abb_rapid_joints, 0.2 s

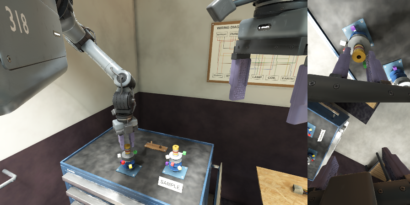R joints 147 6 -138 122 -30 31 -162, 387 -64 455, 0 0 -100, 0 -100 0, 94. L joints 20 82 -70 123 -49 -31 38, 216 382 134, 0 0 -100, 98 19 0, 34. Torso joints 770. Base. Camera 149 -244 542, 28 90 -33, 95 -31 -3
T_ROB_R: MoveAbsJ [146.9,5.6,-138.5,121.9,-29.7,31.4,-161.8], vmax, fine, tool0;
T_ROB_R: g_MoveTo 94.0;
T_ROB_L: MoveAbsJ [20.0,81.8,-69.5,122.8,-49.3,-31.2,38.3], vmax, fine, tool0;
T_ROB_L: g_MoveTo 34.2;
Set_torso [770.0];
Set_base [0.0,0.0,0.0];

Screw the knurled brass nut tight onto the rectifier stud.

T_ROB_L: MoveAbsJ [20.0,81.8,-69.6,122.8,-49.3,-31.2,38.2], vmax, fine, tool0;
T_ROB_L: g_MoveTo 0.2;
Set_base [0.1,0.1,0.0];
